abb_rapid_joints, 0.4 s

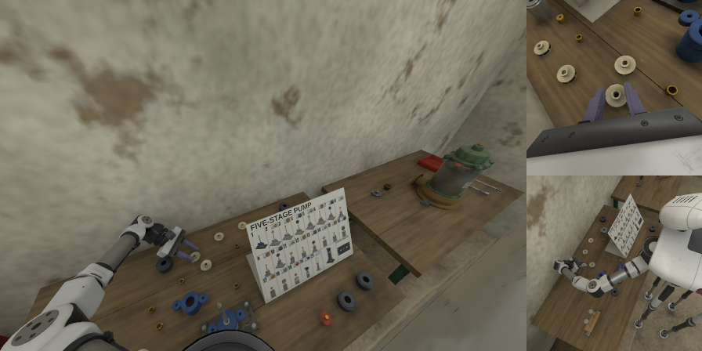R joints -55 76 106 71 55 86 113, 713 56 34, -39 -59 -71, -84 54 1, 34. Torso joints 670. Base. Camera 248 -38 734, 71 -35 -61, -44 -90 0
MoveAbsJ [-54.9,76.3,105.8,70.6,54.9,86.1,112.8], vmax, fine, tool0;
g_MoveTo 34.2;
Set_torso [669.6];
Set_base [0.0,0.0,0.0];

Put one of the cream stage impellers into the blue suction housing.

MoveAbsJ [-54.6,75.6,106.0,69.7,55.3,85.8,113.5], vmax, fine, tool0;
g_MoveTo 0.3;
Set_base [-0.2,0.0,0.0];
